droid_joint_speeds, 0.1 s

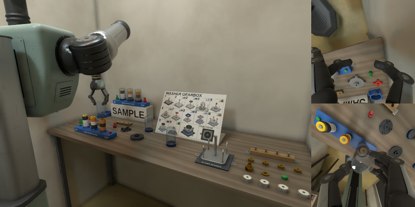R joints 113 2 -118 83 -68 25 -115, 553 10 1050, 1 -3 -100, 27 -96 3, 48, tips 0 -33 144, 23 26 146, 0 32 147, -23 21 145. L joints 104 50 -118 81 -75 12 -12, 580 403 988, -1 0 -100, 68 74 0, 48, tips 0 34 129, 23 -101 131, 0 -32 131, -23 -100 131. Torso joints 803. Base. Camera -493 -546 1291, 96 18 -22, 18 -98 -3

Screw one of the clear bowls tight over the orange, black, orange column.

[-0.03, -0.01, -0.05, 0.00, 0.06, -0.02, -0.18, 0.74, 0.000, 0.000, 0.000, 0.000, 0.000, 0.000, 0.000, 0.000, 0.000, 0.000, 0.000, 0.000, 0.00, 0.00, 0.00, 0.00, 0.00, 0.00, 0.00, 0.62, 0.000, 0.000, 0.000, 0.000, 0.000, 0.000, 0.000, 0.000, 0.000, 0.000, 0.000, 0.000, 0.000, 0.000, 0.000, 0.00]
